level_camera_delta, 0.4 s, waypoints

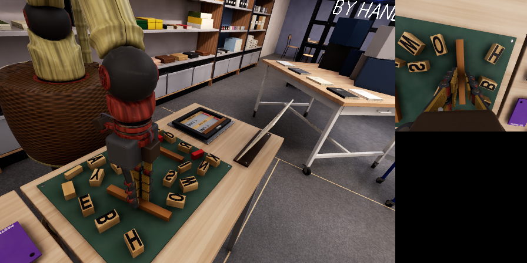R -93 377 301, 0 100 0, -39 0 -92, 17. Base. Camera 411, 6 53 84, 99 -12 0

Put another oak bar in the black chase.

R514466557500481500497 B500500500
